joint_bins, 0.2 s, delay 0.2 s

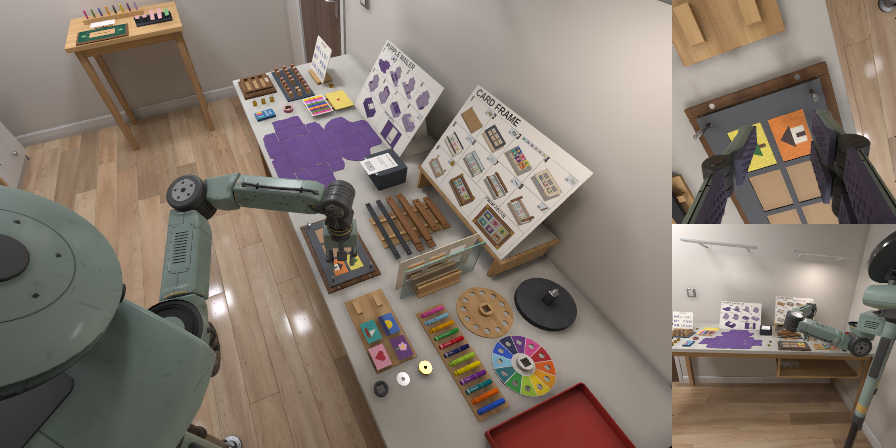R joints -39 102 80 115 -106 -94 -106, 630 -153 89, 0 0 -100, -47 88 0, 43. Torso joints 618. Base. Camera 140 -405 920, 56 30 -77, 43 -90 -4

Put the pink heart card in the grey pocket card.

136 124 124 134 130 124 165 92 128 128 128 128
